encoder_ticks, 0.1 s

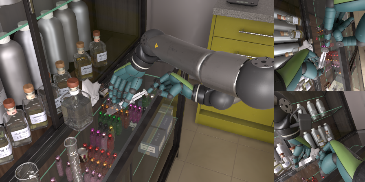R joints 34 4 -60 73 -56 -55 152, 676 64 105, 80 52 -30, 60 -72 33, 0, tips 21 44 80, 17 48 124, 6 43 75, -10 40 66, -23 38 60. L joints 79 13 -90 50 59 -63 -16, 737 147 96, 12 61 -78, -64 65 41, 15, tips 15 -32 124, 21 -62 125, 5 -62 126, -12 -56 122, -28 -57 109. Camera 443 760 645, 30 -75 -59, -93 -38 0
2439,2090,1364,2882,1406,1419,3781,0,21,44,80,17,48,124,6,43,75,-10,40,66,-23,38,60,2944,2198,1024,2618,2717,1330,1864,15,15,-32,124,21,-62,125,5,-62,126,-12,-56,122,-28,-57,109

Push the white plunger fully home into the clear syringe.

2442,2086,1364,2877,1406,1420,3781,0,22,44,80,18,48,125,6,43,75,-10,40,66,-22,38,61,2944,2198,1024,2619,2717,1330,1864,0,15,-45,120,20,-54,122,4,-55,123,-12,-57,122,-28,-57,109
